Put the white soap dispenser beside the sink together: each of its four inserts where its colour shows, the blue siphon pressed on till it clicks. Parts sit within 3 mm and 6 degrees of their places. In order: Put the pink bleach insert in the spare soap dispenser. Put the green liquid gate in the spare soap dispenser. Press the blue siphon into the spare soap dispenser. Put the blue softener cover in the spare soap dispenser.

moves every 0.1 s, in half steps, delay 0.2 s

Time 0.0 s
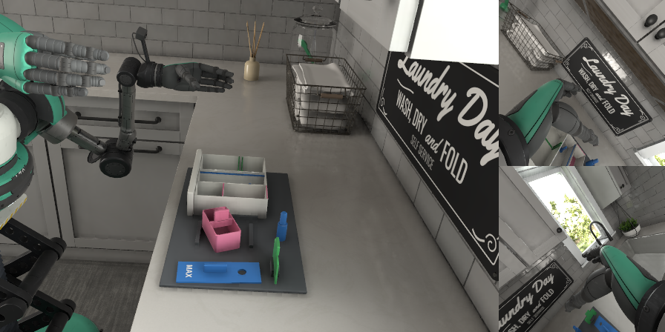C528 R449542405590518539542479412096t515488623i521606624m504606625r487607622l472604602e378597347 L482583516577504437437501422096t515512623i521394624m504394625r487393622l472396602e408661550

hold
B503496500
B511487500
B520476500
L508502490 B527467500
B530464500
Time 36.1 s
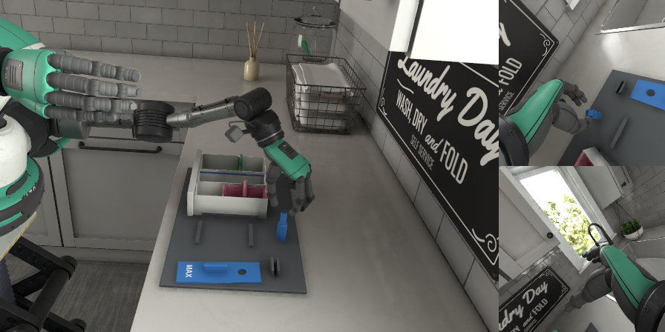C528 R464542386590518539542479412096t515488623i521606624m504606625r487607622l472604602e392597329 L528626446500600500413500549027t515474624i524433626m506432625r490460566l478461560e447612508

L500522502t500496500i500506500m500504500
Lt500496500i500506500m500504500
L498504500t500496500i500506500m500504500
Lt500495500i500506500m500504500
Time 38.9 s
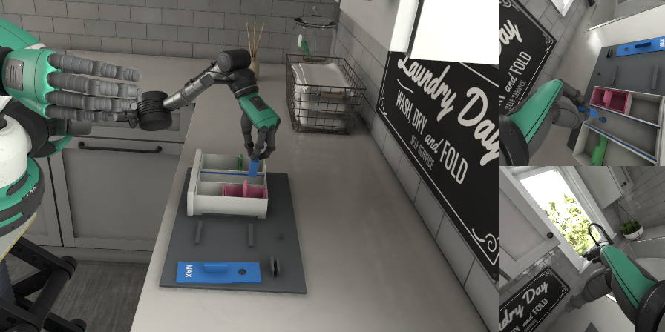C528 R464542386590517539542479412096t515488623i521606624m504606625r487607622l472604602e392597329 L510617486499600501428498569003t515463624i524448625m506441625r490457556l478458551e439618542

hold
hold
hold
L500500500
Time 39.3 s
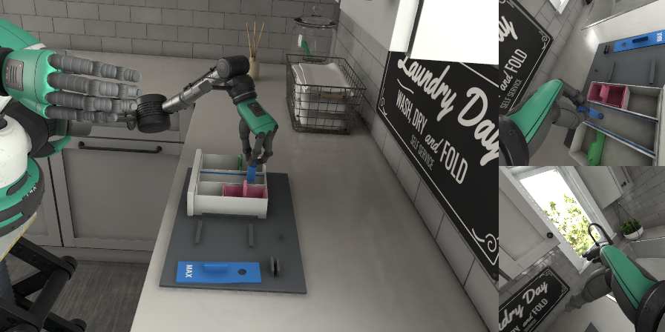C528 R464542386590518539542479412096t515488623i521606624m504606625r487607622l472604602e392597329 L510620487498600501428498569003t515463624i524448625m506441625r490457556l478458551e438619543

hold
L500504502
L498508502
L498510502
L500510500t503487495i499505498m500509495
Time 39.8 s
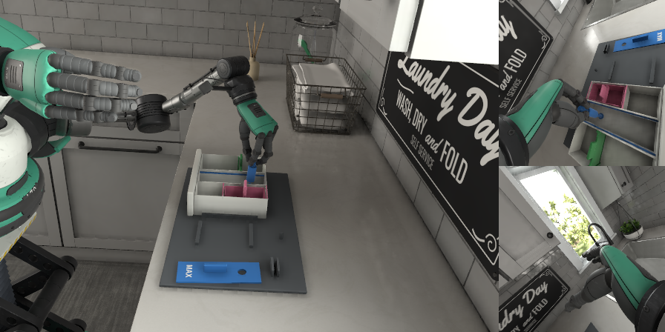C528 R464542386590518539542479412096t515488623i521606624m504606625r487607622l472604602e393597329 L510621487498600501428498569003t515463624i524448625m506441625r490457556l478458551e438620543

L500510500
L500510500
L498510500
L498510500
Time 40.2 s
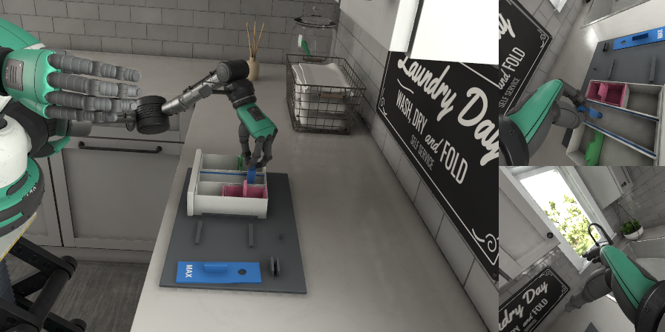C528 R464542386590518539542479412096t515488623i521606624m504606625r487607622l472604602e393597329 L510623487498600501428498569003t516463624i525448625m507441624r490457556l478458551e437621544

L500512500
L500512500
L500512500
L500510500
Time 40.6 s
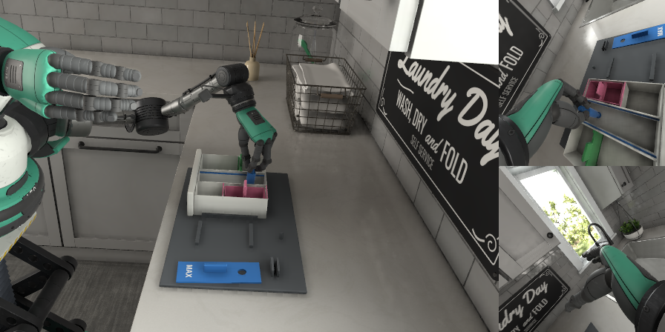C528 R464542386590518539542479412096t515488623i521606624m504606625r487607622l472604602e392597329 L510626487498600501428498569003t516463624i525448625m507441624r490457556l478458551e437623544

L500510500
L500510500
L500512502
L498512502
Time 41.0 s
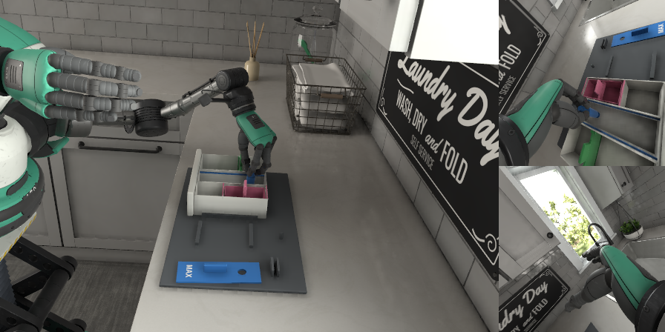C528 R464542386590518539542479412096t515488623i521606624m504606625r487607622l472604602e392597329 L510628487498600501428498569003t516463624i525448625m507441624r490457556l478458551e436624545

L498512500
L500510500
L500510500
L500510500
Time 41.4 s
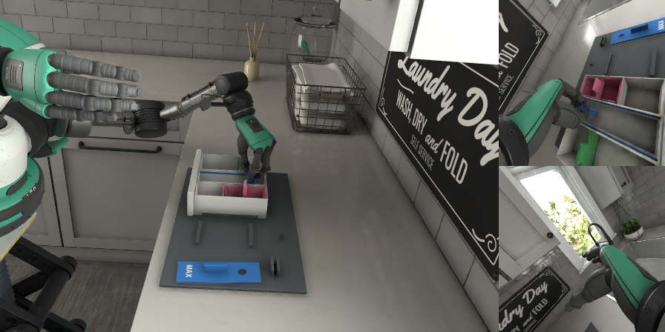C528 R464542386590518539542479412096t515488623i521606624m504606625r487607622l472604602e392597329 L509630487498600501428498569003t516463624i525448625m507441624r490457556l478458551e436625545

L500510500
L502510500500500502500
hold
L502500500500500500500
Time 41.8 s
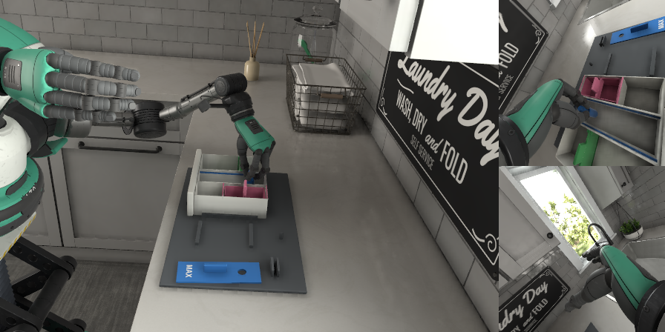C528 R464542386590517539542479412096t515488623i521606624m504606625r487607622l472604602e392597329 L509631487499600501428498569003t516463624i524448625m507442624r490457556l478458551e435626545

hold
hold
L500502500
hold
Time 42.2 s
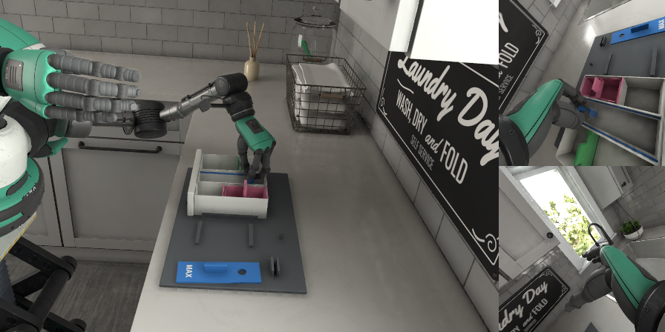C528 R464542386590518539542479412096t515488623i521606624m504606625r487607622l472604602e393597329 L510631487499600501428499569003t516463624i524448625m507442624r490457556l478458551e436626545

hold
L500504500500500502500
L500508500
L500512500
L500516500
L502520500i498504499m499508497
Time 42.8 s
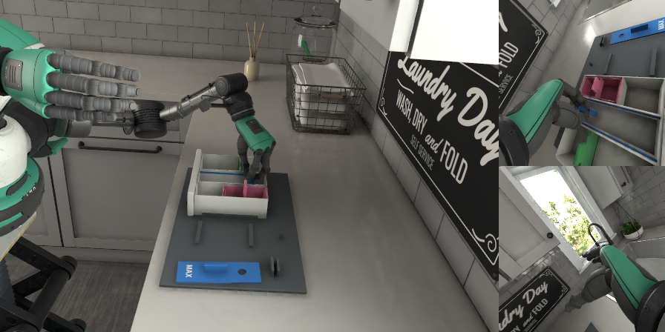C528 R464542386590517539542479412096t515488623i521606624m504606625r487607622l472604602e392597329 L509631487498600501428498569003t516463624i524448625m507442624r490457556l478458551e435626545

L502522500
L502522502
L502524502t499487495i499502499
L502528502
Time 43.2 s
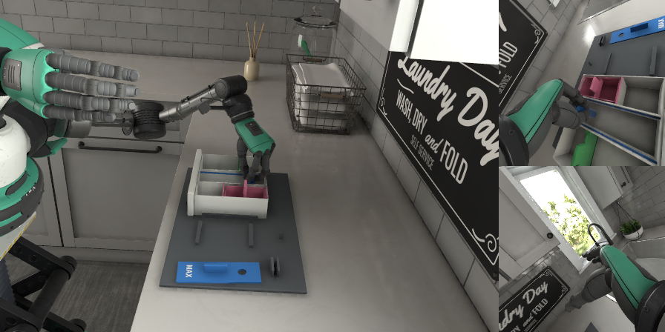C528 R464542386590517539542479412096t515488623i521606624m504606625r487607622l472604602e392597329 L509632487499600501428499569002t518463624i523450625m506442624r490457556l478458551e435627546

L502530504t499487496i499505498m500505499
L504534504
L504502502500500502500
hold
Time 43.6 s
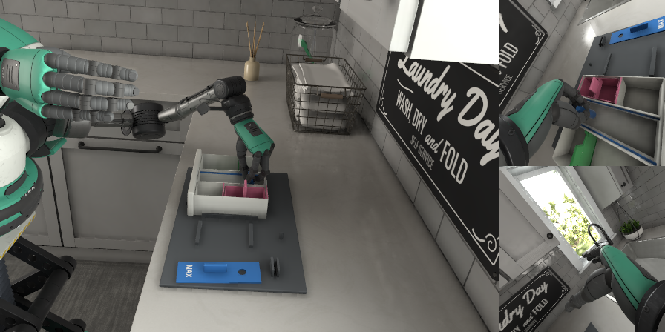C528 R463542386590517539542479412096t515488623i521606624m504606625r487607622l472604602e392597329 L509632487500600500428500569002t518463624i524450625m506442623r490457556l478458551e435627546

hold
L500504502502500502500
hold
Lm500506497
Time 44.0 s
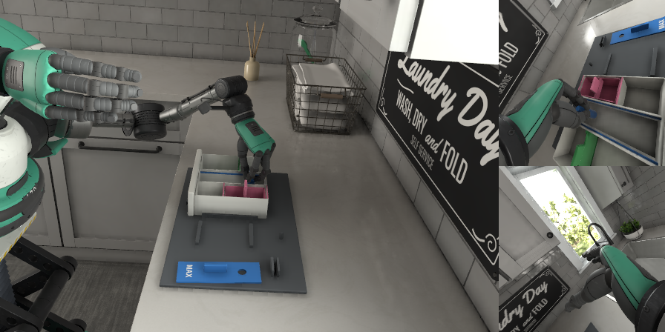C528 R464542386590518539542479412096t515488623i521606624m504606625r487607622l472604602e393597329 L510632487499600500428500569001t518463624i524451624m506442624r490457556l478458551e435627546

L500506502
L500510502
L500514502502500502500
L502518502
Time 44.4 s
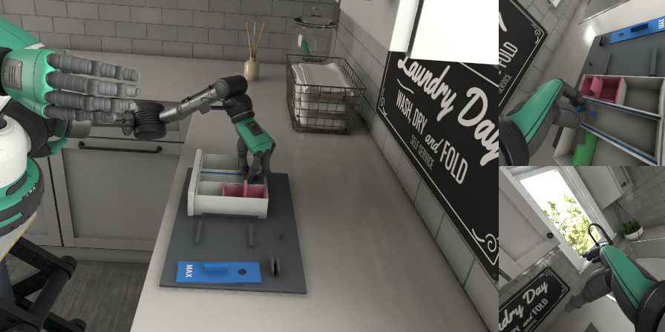C528 R464542386590517539542479412096t515488623i521606624m504606625r487607622l472604602e393597329 L509632487499600500428499569001t518463624i524451624m506442624r490457556l478458551e435627546

L502522502
L502526502
L502530504
L502534504m500505500
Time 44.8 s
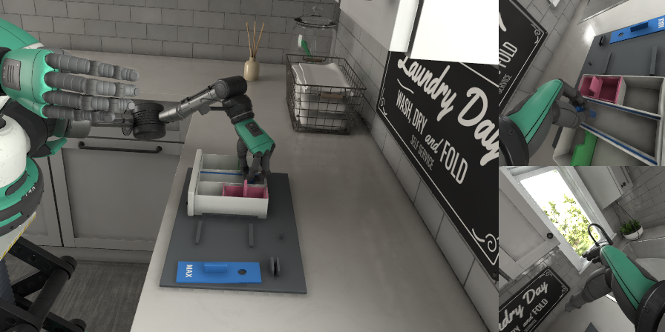C528 R463542386590517539542479412096t515488623i521606624m504606625r487607622l472604602e392597329 L509632487499600501428499569001t518463624i524451624m506442622r490457556l478458551e435627546

L502538504
L502542504
L502544504
L502548504
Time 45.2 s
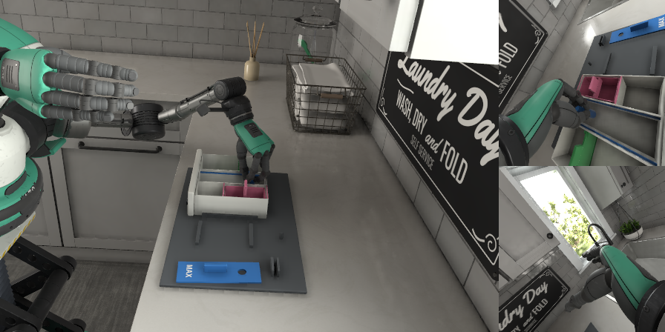C528 R463542386590517539542479412096t515488623i521606624m504606625r487607622l472604602e392597329 L509633487500600500428500569001t518463624i524451624m506442622r490457556l478458551e435628546

L506504502500500502500
R510502502 L504504504502500504500
hold
hold
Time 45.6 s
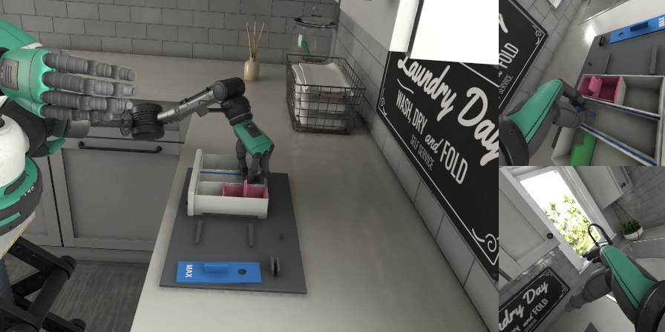C528 R463543386590517539542479412096t515488623i521606624m504606625r487607622l472604602e393598329 L509632487500600500428500569001t519463624i524451624m506443623r490457556l478458551e435628546

hold
L504508504500500502500
L502508504
L502504504502500504500
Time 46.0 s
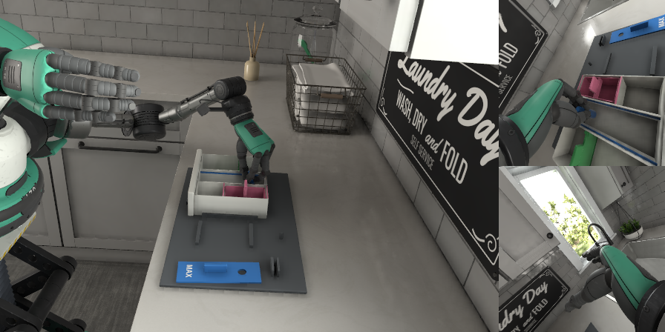C528 R464542386590517539542479412096t515488623i521606624m504606625r487607622l472604602e392597329 L509632487500600500428500570001t519463624i524451624m506443623r490457556l478458551e435627546

L502500504
L502498504
hold
hold
L502496504
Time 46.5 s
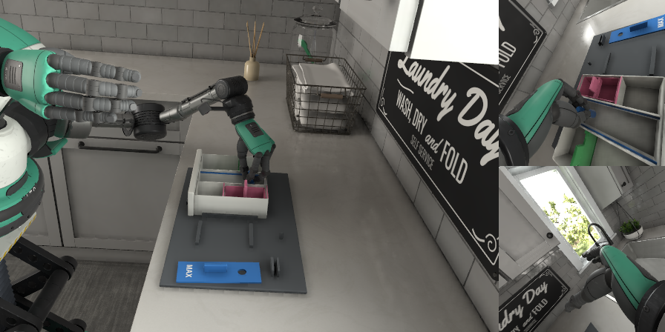C528 R464542386590517539542479412096t515488623i521606624m504606625r487607622l472604602e392597329 L509632487498600501428498570001t519463624i524450625m506443623r490457556l478458551e435627545

L502494504
hold
Lt497487495m500506498
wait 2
L502494502t498494498i499502499m500503499
L502492502t500501500i500501500m499500500
Li500499500m500499500
Lt500501500i500498500m500498500
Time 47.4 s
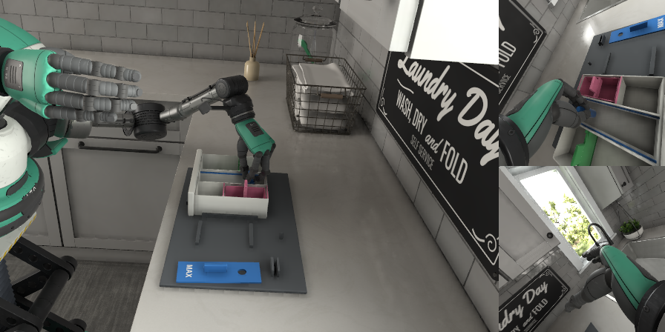C528 R464542386590517539542479412096t515488623i521606624m504606625r487607622l472604602e392597329 L509632487498600501428498570002t519463624i524450625m506442624r490457556l478458551e436626545

Lt499502500i500498500m500498500
Lt499502500i500498500m500497500
L500498502t498509500i502486500m500491501r500502504l500501503
L498486500498500498500t497511500i500478499m500488501r500501504
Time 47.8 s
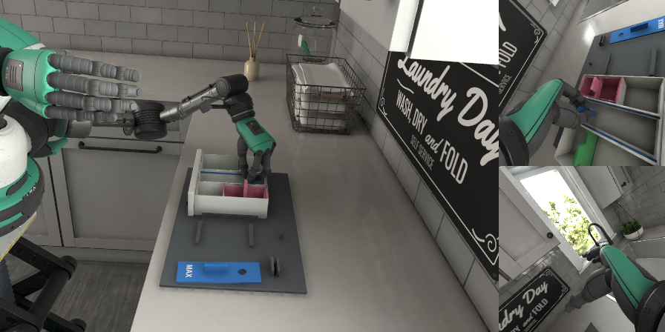C528 R464542386590517539542479412096t515488623i521606624m504606625r487607622l472604602e392597329 L510631487498600501428498569008t519466625i524447625m506439624r490457556l478458551e436626545

L498472498498500496500t497509500i499481499m500491501r500502507l501502506
L496458490500502496500i498493500m500497500r500500504l500501503
L494454482500504496500i499501501m500501500r500500503l500500503
L490462460500510496500t499501500i500503501r500500502l500500502
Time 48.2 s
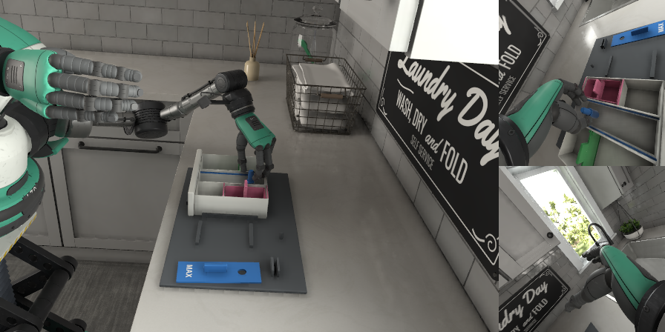C528 R464543386590518539542479412096t515488623i521606624m504606625r487607622l472604602e392597329 L509626487500600501428500570034t516476625i524426624m506428625r490459562l478460556e437624544

L486480436502518494500r500500502
L480496414504526490500r500500502
L474508402502530488500l501500501
L472514396502530488500r500501501
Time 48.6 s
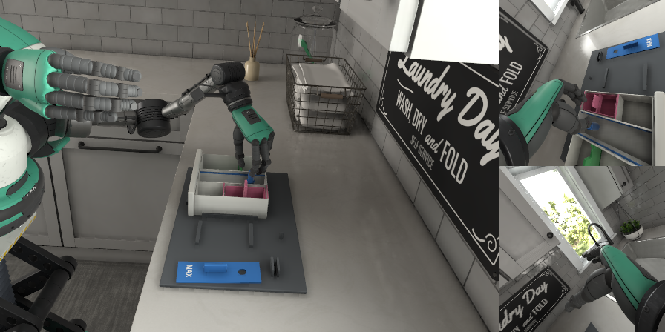C528 R464543386590518539542479412096t515488623i521606624m504606625r487607622l472604602e392597329 L507621474505600502437502578032t515477625i524429625m506430625r490459565l478460558e440622538

L472516394502532490500
L474516396502532490500r500501501e516500452
L476514398502530490500
L474514398502530488500
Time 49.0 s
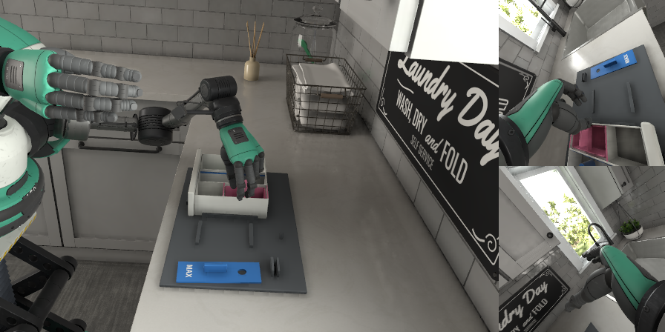C528 R464543386590518539542479412096t515488623i521606624m504606625r487607622l472604602e393597329 L502624452513599502457504590032t515477625i524429625m506430625r490460566l479460559e443624528

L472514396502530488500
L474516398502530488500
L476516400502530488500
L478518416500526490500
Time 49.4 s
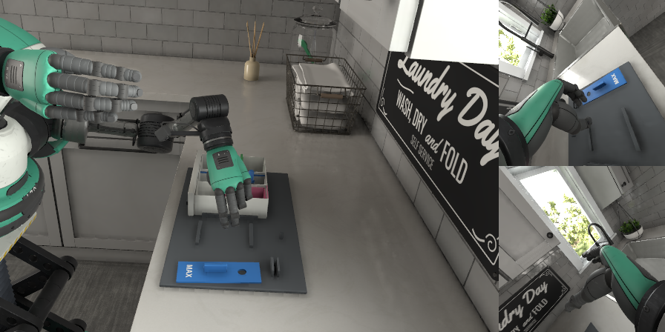C528 R464543386590518539542479412096t515488623i521606624m504606625r487607622l472604602e393597329 L497628430522598500478505598032t515477625i524429625m506430625r490460566l479460559e446623516

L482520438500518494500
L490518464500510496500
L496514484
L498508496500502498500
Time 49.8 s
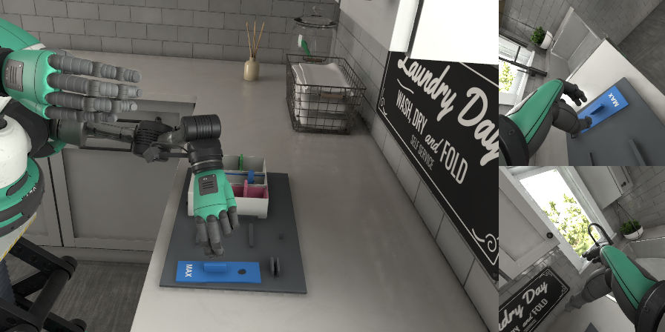C528 R464543386590518539542479412096t515488623i521606624m504606625r487607622l472604602e393597329 L493632416526596498493504600032t515477625i524429625m506430625r490460566l479460559e446624506

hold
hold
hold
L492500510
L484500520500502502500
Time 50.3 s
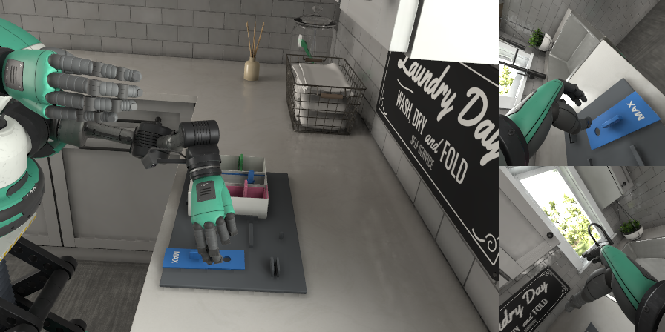C528 R464543386590518539542479412096t515488623i521606624m504606625r487607622l472604602e393597329 L493633415527596498494504600032t515477625i524429625m506430625r490460566l479460559e446625506

L476498532
L472498538502502500500
L474498534502502500500
L480498526
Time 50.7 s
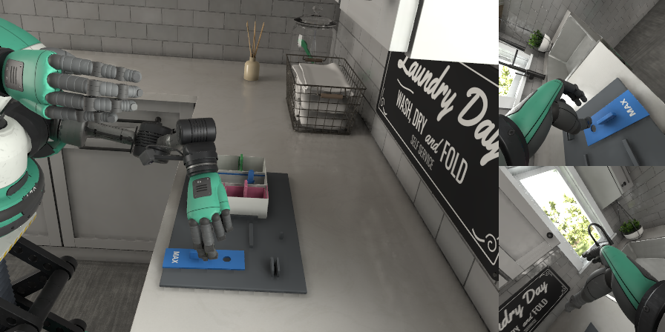C528 R464543386590518539542479412096t515488623i521606624m504606625r487607622l472604602e392598329 L490633420527596497495504600032t515477625i524429625m506430625r490460566l479460559e446627512

L490500514502502502500
hold
hold
L500510498500500500500t500497500i500503500m501503500
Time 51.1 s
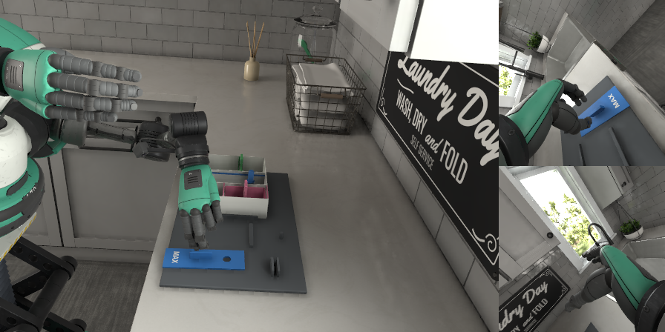C528 R464543386590518539542479412096t515488623i521606624m504606625r487607622l472604602e392598329 L486633425527596498496503600032t515477625i524429625m506430625r490460566l479460559e445628515

L500520498t500495500i500505500m501505500
L502530500t500495500i500505500m500505500
L502532500t500495500i500506500m500505500
L502530500t499495500i500506500m500505500
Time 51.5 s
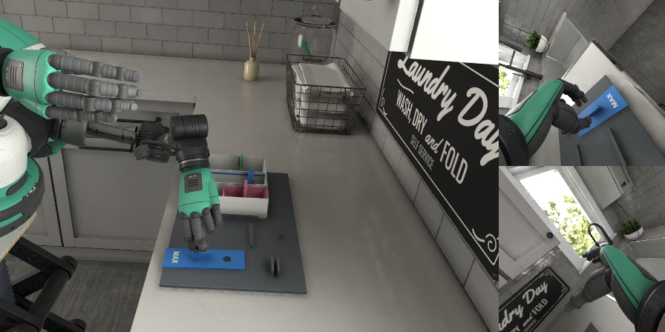C528 R464543386590518539542479412096t515488623i521606624m504606625r487607622l472604602e392597329 L486636424526596498496503600025t515473625i524433626m507433625r490460566l479460559e445630516

L502524500t499496500i500506500m500505500
L500512500t500495500i500506500m500505500
Lt500495500i500506500m500505500
Lt500495500i500506500m500505500
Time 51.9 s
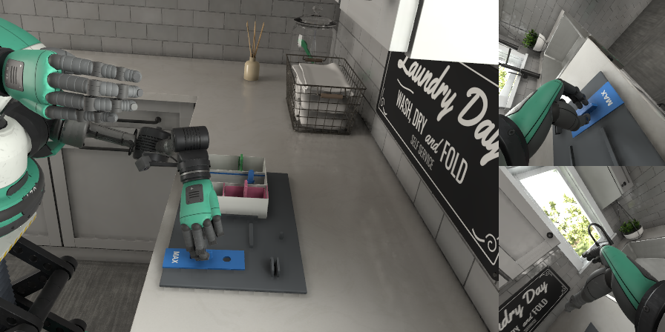C528 R464543386590518539542479412096t515488623i521606624m504606625r487607622l472604602e393597329 L487641425526596498496503600013t515468625i524440626m506439625r490460566l479460559e444633517

Lt500495500i500506500m500505500
Lt500499500i499501500m500505500
L500500500t500494498i499504498m500502499
Lt501485495i498508497m499505497r500499498l500500498
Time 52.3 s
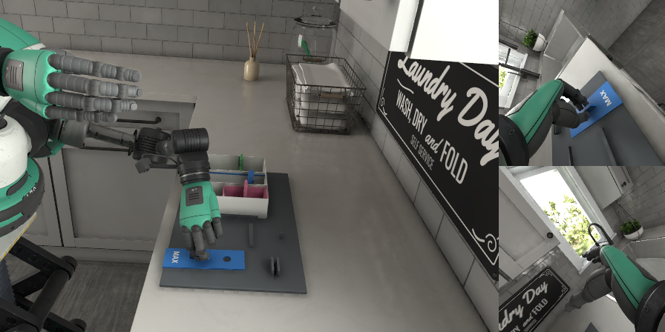C528 R464543386590517539542479412096t515488623i521606624m504606625r487607622l472604602e392597329 L487641424526596498496503600005t515465625i525445627m507444626r490460566l479460559e444633516

Lt502478491i498511495m499508495r500500497
Lt503477491i497512495m499509495r500500497l501500497
L500490500t503477491i497512495m499510495r500500497e502490504
L500478500r500500497l501499498
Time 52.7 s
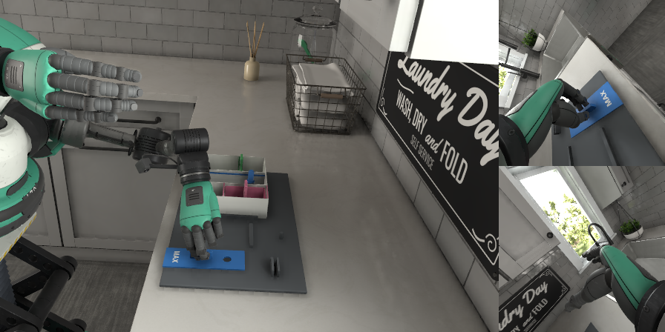C528 R464543386590518539542479412096t515488623i521606624m504606625r487607622l472604602e393598329 L487642424526596498496503600003t515463624i524446626m506445625r490460564l478460557e444633516

L500458504r500500497l500500498
L502442512r500500497l500500498
L506440534502502500500
L512446558r500499497l500499498
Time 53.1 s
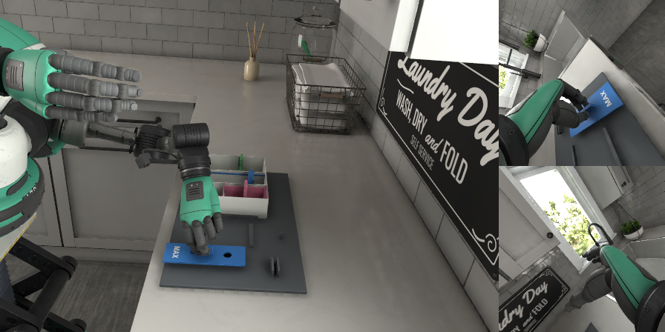C528 R464543386590518539542479412096t515488623i521606624m504606625r487607622l472604602e392597329 L487636425526596498496503600002t515463624i524446626m506445625r490460561l479460555e445628516

L516456584504500502500
L520462600506500504500
L520464608508502504500r500499499l500499498
L520464608
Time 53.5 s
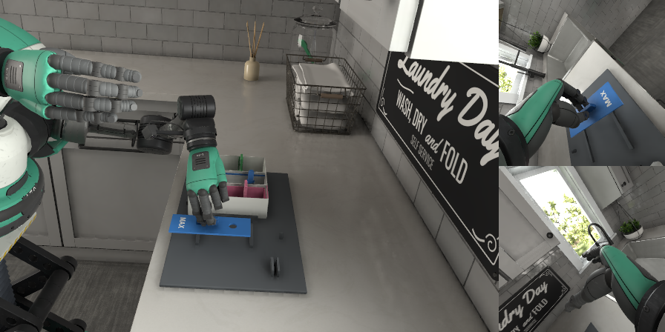C528 R464543386590517539542479412096t515488623i521606624m504606625r487607622l472604602e392597329 L489625439526597500497501600002t515463624i524446626m506445625r490459558l478459552e445624524

L520464608506502502500
L520466608508502504500r500499499
L520466606508500504500
L520468602506500504500e486472540
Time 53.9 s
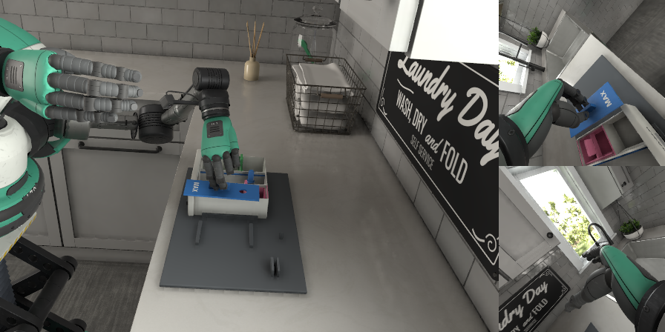C528 R464543386590517539542479412096t515488623i521606624m504606625r487607622l472604602e392597329 L494618462524597504498496600002t515463624i524446626m506445625r490458557l478458551e442620534

L518480588506500502500
L514494568506502502500
L506512540
L502524518502500500500
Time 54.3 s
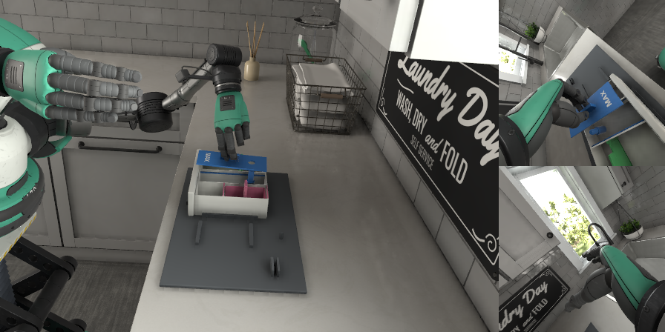C528 R464543386590518539542479412096t515488623i521606624m504606625r487607622l472604602e392598329 L497613482522597508499492600002t515463624i524446626m506445625r490458556l478458551e439616541

L500526504
L500518502
hold
hold
